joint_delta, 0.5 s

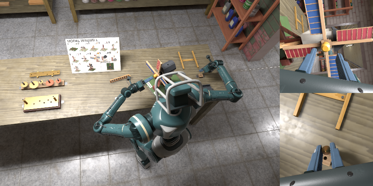R joints 101 123 -107 101 -85 62 -30, 262 -613 63, 43 4 -90, 11 -99 0, 18. L joints 45 36 -56 125 101 -27 -146, 342 -77 246, 1 -100 1, -34 1 94, 46. Torso joints 345. Base. Camera -197 485 1472, 35 -31 -88, -56 -83 7

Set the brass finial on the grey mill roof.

R495484647582559648460482 L502500500501499500504500 T499
